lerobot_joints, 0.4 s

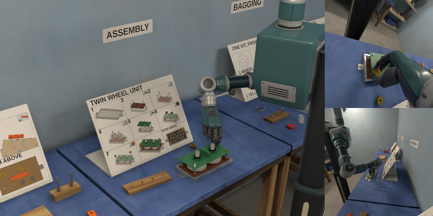R joints 13 44 -38 104 79 -88 -95, 323 -143 68, 0 1 -100, -63 77 0, 19, tips 15 29 125, 24 64 126, 6 64 126, -9 40 66, -21 39 60. Torso joints 843. Base. Camera -258 1300 980, 44 -78 -45, -87 -50 1
{"j1.pos": 13.1, "j2.pos": 43.8, "j3.pos": -38.0, "j4.pos": 103.6, "j5.pos": 79.1, "j6.pos": -88.4, "j7.pos": -94.6, "grip.pos": 20, "thumb_x.pos": 15.0, "thumb_y.pos": 29.4, "thumb_z.pos": 125.0, "index_x.pos": 24.1, "index_y.pos": 63.5, "index_z.pos": 126.0, "middle_x.pos": 5.9, "middle_y.pos": 63.6, "middle_z.pos": 125.7, "ring_x.pos": -9.5, "ring_y.pos": 40.1, "ring_z.pos": 66.3, "little_x.pos": -21.5, "little_y.pos": 38.8, "little_z.pos": 59.6, "t1.pos": 843.1, "forward.pos": 0.0, "left.pos": 0.0, "turn_left.pos": 0.0}

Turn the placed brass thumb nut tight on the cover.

{"j1.pos": 12.9, "j2.pos": 43.9, "j3.pos": -37.8, "j4.pos": 103.7, "j5.pos": 79.0, "j6.pos": -88.0, "j7.pos": -94.1, "grip.pos": 3, "thumb_x.pos": 15.4, "thumb_y.pos": 36.6, "thumb_z.pos": 122.7, "index_x.pos": 23.2, "index_y.pos": 60.1, "index_z.pos": 125.1, "middle_x.pos": 5.9, "middle_y.pos": 61.1, "middle_z.pos": 125.2, "ring_x.pos": -9.5, "ring_y.pos": 40.1, "ring_z.pos": 63.3, "little_x.pos": -20.5, "little_y.pos": 38.8, "little_z.pos": 56.6, "t1.pos": 843.1, "forward.pos": -0.1, "left.pos": 0.1, "turn_left.pos": 0.0}
